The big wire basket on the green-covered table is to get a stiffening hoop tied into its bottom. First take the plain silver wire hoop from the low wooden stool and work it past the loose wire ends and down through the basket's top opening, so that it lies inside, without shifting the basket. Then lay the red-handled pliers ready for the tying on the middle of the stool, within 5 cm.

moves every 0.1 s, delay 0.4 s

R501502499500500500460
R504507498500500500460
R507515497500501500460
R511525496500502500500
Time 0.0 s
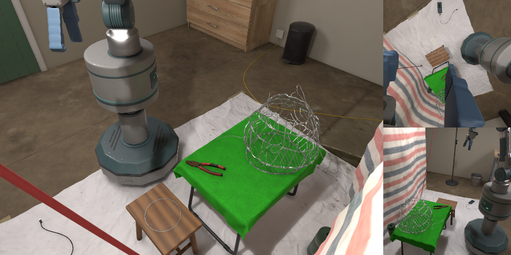C542 R414580434500600500509500600090e417509527

R513532496500504500460
R515539496500507500474
R516545495500511500500
R516548495500515500500
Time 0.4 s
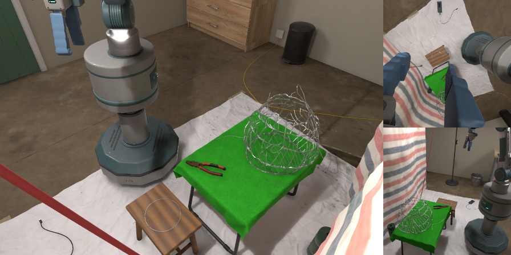C542 R415584434500600500510500600061e418509527

R514549495500518500500
R514547496500520500500
R513546496500520500500
R513545496499520500500
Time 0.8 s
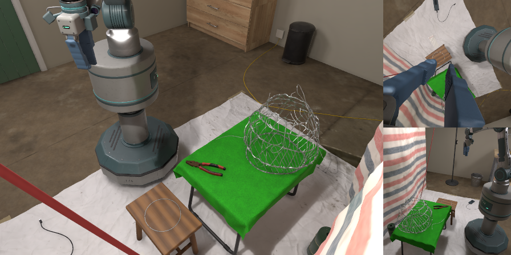C542 R421600432500600500521500598024e419510523

R512545497499520500500
R512546497499520500500
R511546496500520499500
R512546496500520499500
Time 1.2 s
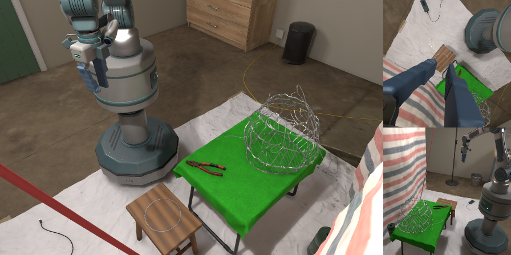C542 R426616430500600501544500590024e421514515

R512545496499520500500
R512545497499520500500
R511546497500520500500
R510546496500520500500
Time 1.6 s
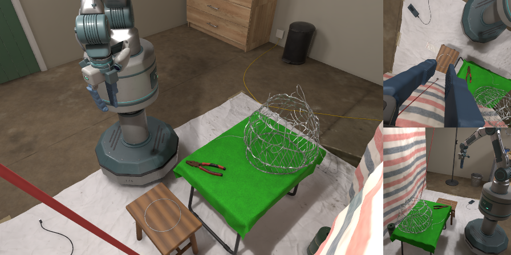C542 R430634429500600500568500574024e424518507

R511546496499520500500
R510546497499520500500
R510546497500520500500
R510546497500520500500
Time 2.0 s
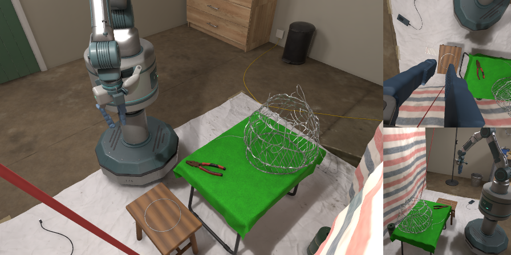C542 R435655428500600501588500548024e427526497

R510546497499520500500
R510546497499520500500
R510546497499520500500
R509547497500520500500
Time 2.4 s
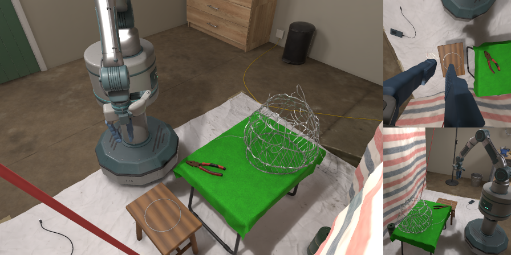C542 R439673426500600501598500522024e430535487

R509547498499520500500
R509546497499520500500
R509546498499520500500
R508546497500520500500
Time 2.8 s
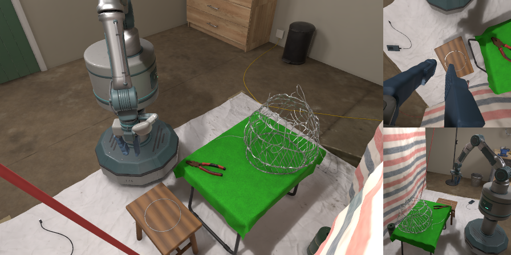C542 R443691425500600500600500493024e434547477

R508547498499520500500
R508546498499520500500
R508547498499520500500
R507549498500520500500
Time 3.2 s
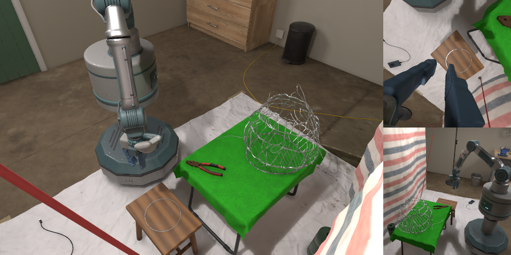C542 R446710424500600500594500465024e437561470

R507553498500519500500
R507555498499516500500
R507556498499512500500
R505552499499507500500
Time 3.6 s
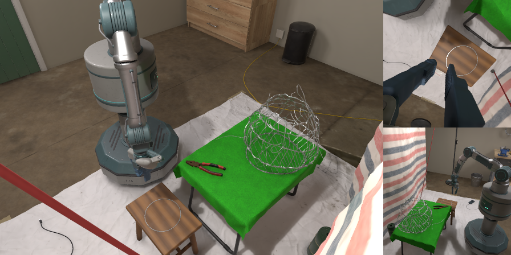C542 R449728423500600500580501440024e441577464

R504547499499503499500
R503540499499501499500
R502534499
R501525500
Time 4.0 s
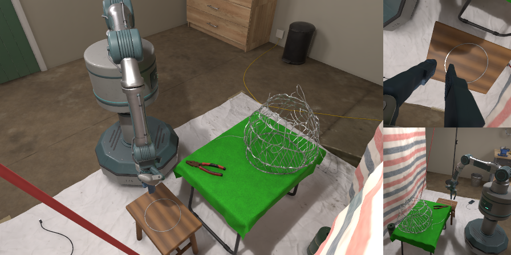C542 R452750422499600501566501425024e443598461

R501518500
R501511500
R500507500
hold
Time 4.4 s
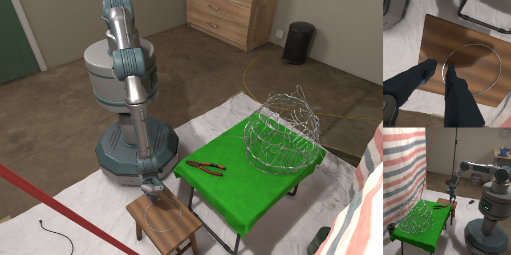C542 R453765422500600500564500423024e444615461

hold
hold
hold
hold
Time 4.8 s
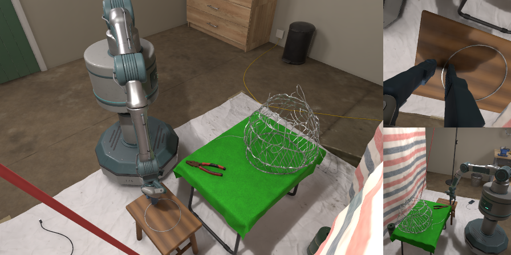C542 R453769422500600500564500424024e443620462

R501503499
hold
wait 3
R500503498
R500504496
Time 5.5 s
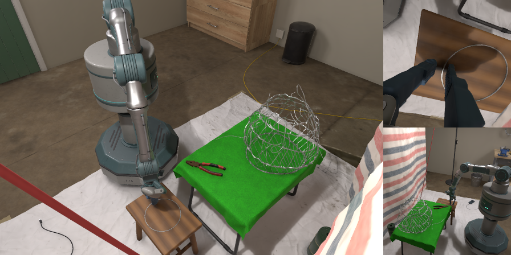C542 R453769422500600500564500424024e443620462

R500505495
R500505495
R500505495
R500504495
R500504498
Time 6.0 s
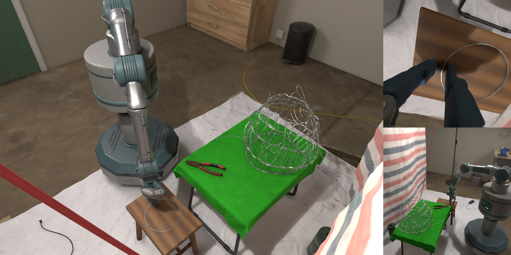C542 R453770421500600500564500424024e443621462

R500504499
R500504500
R500505500
R500502500
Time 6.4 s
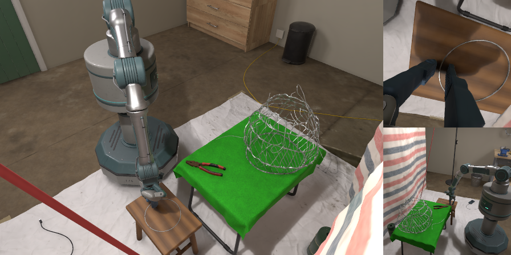C542 R452771419500600500564500424024e443623462

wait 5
R499501502
R497501504
R495501505
R494501506
R493501508
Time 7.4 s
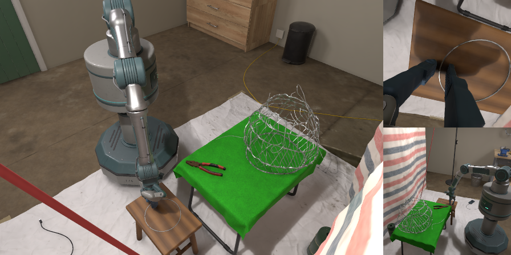C542 R452771419500600500564500424024e443624462

R491501511
R488501514
R484501518
R481502521
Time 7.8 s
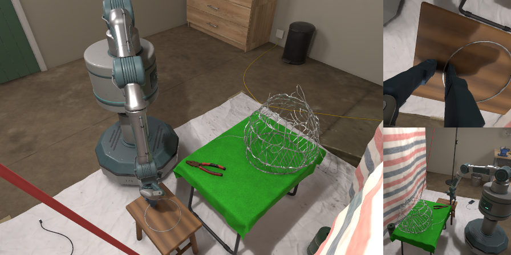C542 R451771421500600500565500424024e442622462

R480502522
R481501521
R483501520
R485501518
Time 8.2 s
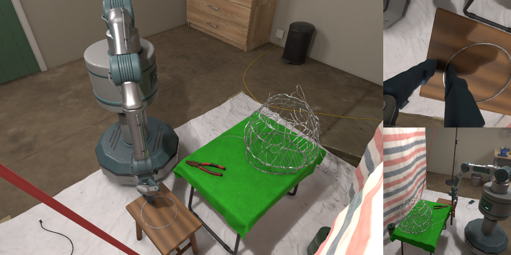C542 R446771427500600500564499424024e440619461

R488502514
R490503511
R492506508
R495509506
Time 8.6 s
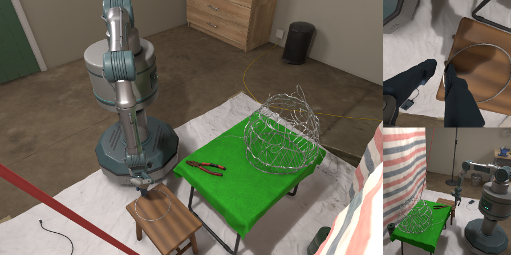C542 R438771436501600500564499424024e435616459

R498512503
R500513500
R500512500
hold
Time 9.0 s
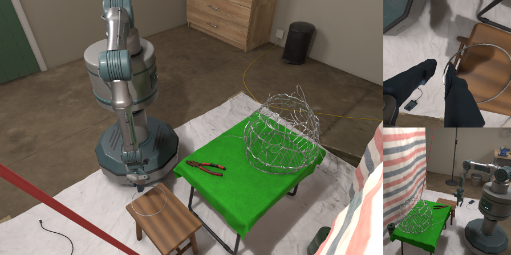C542 R434772441500600500564499424024e432615459

R501504500
hold
hold
hold
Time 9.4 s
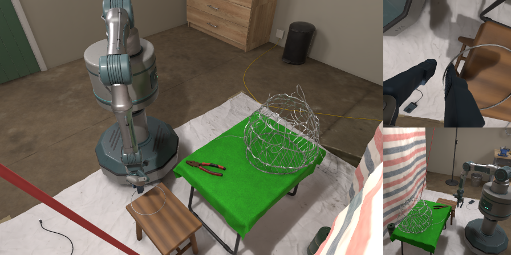C542 R433776442500600500564500424024e432619459

R500501500500500501476
hold
R500502500500500500500
hold
